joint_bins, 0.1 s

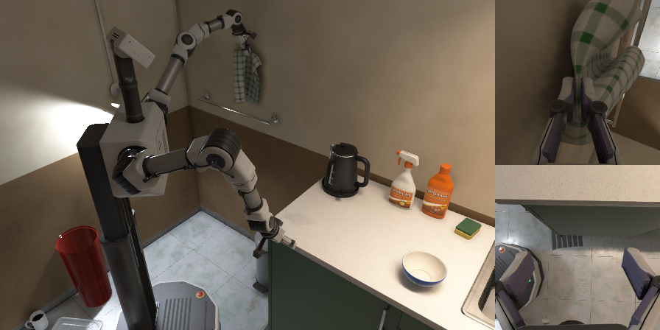R joints 124 24 110 93 -20 -162, 569 -273 126, 38 43 -82, 75 -66 0, 96. L joints 154 48 41 -47 -74 -80, 519 785 522, 31 30 -90, -64 -63 -44, 7. Torso joints 832. Camera 414 -1327 1128, 3 85 -53, 100 -6 -3

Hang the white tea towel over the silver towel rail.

128 128 128 128 128 128 255 128 128 128 128 128 128 17 128
